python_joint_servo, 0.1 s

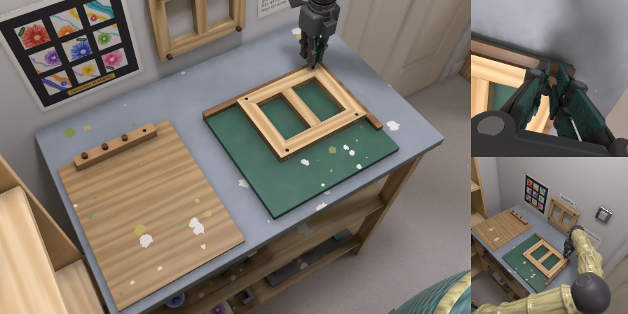R joints 144 42 22 99 -53 -63 35, 743 -398 82, 0 0 -100, -18 -98 0, 12. Torso joints 480. Base. Camera 232 304 890, 41 -36 -84, -66 -75 0
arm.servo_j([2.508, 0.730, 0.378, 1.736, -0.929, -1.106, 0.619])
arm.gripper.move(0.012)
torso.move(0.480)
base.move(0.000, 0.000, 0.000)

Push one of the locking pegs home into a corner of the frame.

arm.servo_j([2.504, 0.729, 0.377, 1.735, -0.930, -1.101, 0.619])
arm.gripper.move(0.000)
